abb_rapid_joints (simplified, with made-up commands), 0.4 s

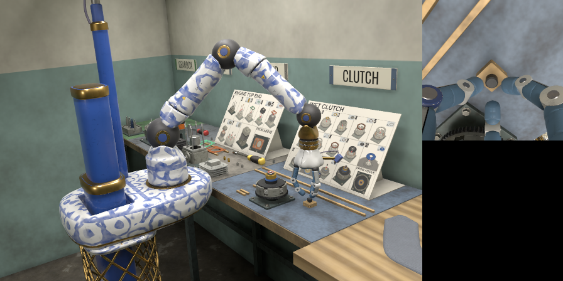R joints 27 37 -22 100 18 46 108, 405 -327 50, -1 0 -100, -97 -25 1, 23, tips 0 -20 147, 17 10 146, -17 10 146. Torso joints 514. Base. Camera -453 -1221 580, 48 84 -27, 86 -51 -8
MoveAbsJ [26.5,37.5,-22.2,100.1,17.6,46.5,108.4], v10, fine, tool0;
g_MoveTo 23.1;
Set_thumb [0.0,-19.9,146.5];
Set_index [16.7,9.8,146.4];
Set_middle [-16.8,9.7,146.5];
Set_torso [513.8];
Set_base [0.0,0.0,0.0];

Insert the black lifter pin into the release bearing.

MoveAbsJ [26.7,37.8,-22.0,100.2,17.9,45.7,108.2], v10, fine, tool0;
g_MoveTo 24.9;
Set_thumb [0.0,-20.3,146.9];
Set_index [17.8,10.4,146.8];
Set_middle [-17.9,10.2,146.8];
Set_base [0.2,-0.2,0.0];
